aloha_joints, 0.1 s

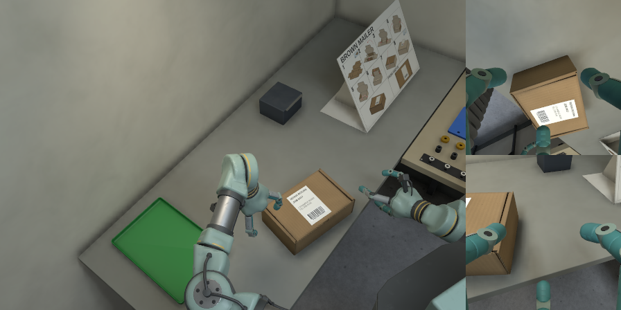R joints 54 42 -92 141 26 -117 -113, 479 -144 102, 91 7 -41, -14 -88 -46, 88, tips 0 -52 147, 45 26 147, -45 26 146. L joints 90 43 -81 92 -119 108 31, 547 217 186, 5 -19 -98, 96 29 0, 88, tips 0 53 147, 45 -26 147, -45 -26 147. Torso joints 343. Base. Camera -8 518 1208, 58 -26 -77, -49 -87 -8
[1.579, 0.759, -1.411, 1.601, -2.079, 1.887, 0.536, 0.62, 0.000, 0.053, 0.147, 0.045, -0.026, 0.147, -0.045, -0.026, 0.147, 0.945, 0.742, -1.603, 2.467, 0.447, -2.034, -1.980, 0.62, 0.000, -0.052, 0.147, 0.045, 0.026, 0.147, -0.045, 0.026, 0.146, 0.343, 0.000, 0.000, 0.000]

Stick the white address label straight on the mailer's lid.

[1.581, 0.762, -1.413, 1.594, -2.077, 1.888, 0.527, 0.63, 0.000, 0.053, 0.147, 0.045, -0.026, 0.147, -0.046, -0.026, 0.147, 0.995, 0.831, -1.625, 2.477, 0.417, -1.914, -2.013, 0.63, 0.000, -0.053, 0.147, 0.046, 0.026, 0.147, -0.045, 0.026, 0.147, 0.343, 0.000, 0.000, 0.000]
